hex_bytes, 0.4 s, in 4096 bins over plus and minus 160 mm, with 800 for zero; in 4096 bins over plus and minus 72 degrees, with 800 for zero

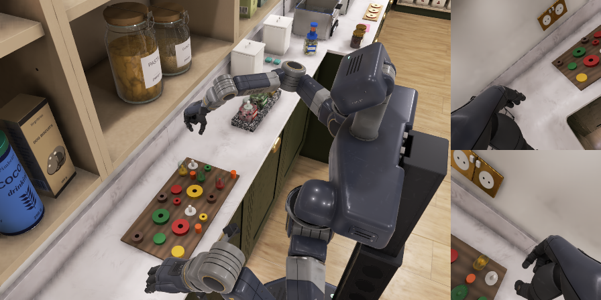R -109 849 1020, 0 100 0, -89 0 45, 12, tips 15 28 124, 15 66 125, 6 44 74, -10 40 66, -21 39 59. L -102 787 386, 0 100 0, 90 0 -44, 96, tips 15 12 123, 21 -106 124, 4 -106 125, -13 -107 122, -28 -104 102. Base. Camera 1047, 0 68 73, 100 0 0

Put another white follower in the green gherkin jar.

8918C4B6B7FF8017E4DFE8008008008008008008008008008008008008008008007FC7FC803800800800000800800800800800800800800800800800800800800800800800800
